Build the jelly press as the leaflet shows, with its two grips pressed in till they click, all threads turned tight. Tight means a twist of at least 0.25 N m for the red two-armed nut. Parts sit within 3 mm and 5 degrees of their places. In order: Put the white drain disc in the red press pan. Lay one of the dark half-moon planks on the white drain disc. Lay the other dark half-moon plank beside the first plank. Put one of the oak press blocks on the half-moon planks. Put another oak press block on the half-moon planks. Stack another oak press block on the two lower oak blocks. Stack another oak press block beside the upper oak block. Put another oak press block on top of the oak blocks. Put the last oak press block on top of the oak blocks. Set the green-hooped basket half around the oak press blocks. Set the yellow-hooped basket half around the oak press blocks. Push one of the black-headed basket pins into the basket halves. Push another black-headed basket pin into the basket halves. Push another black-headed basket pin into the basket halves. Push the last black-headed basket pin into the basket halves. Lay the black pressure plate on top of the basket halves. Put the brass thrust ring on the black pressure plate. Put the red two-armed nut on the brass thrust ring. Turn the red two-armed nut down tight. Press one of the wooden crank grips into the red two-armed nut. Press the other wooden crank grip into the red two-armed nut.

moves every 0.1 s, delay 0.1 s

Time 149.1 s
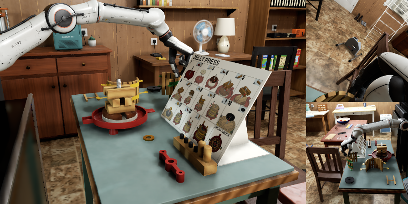C518 R532565556501600500598499520001t522555676i533578678m510577677r486560580l469559572e415501486

R499453486500498500500
R497454478501497500500
R494458470501496500500
R488466462500496501500
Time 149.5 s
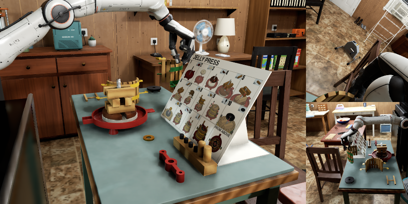C518 R532547551502600500597498523001t522555676i533578678m510577677r486560580l469559572e413496482

R482475459500496501500
R476485458500497500500
R472494458500497500500
R469502460499497500500
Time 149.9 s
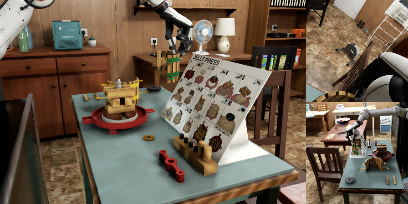C518 R525536534502600501596498529001t522555676i533578678m510577677r486560580l469559572e402479470

R467508460499497501500
R466512463500497501500
R466514464500498501500
R465517464499498501500
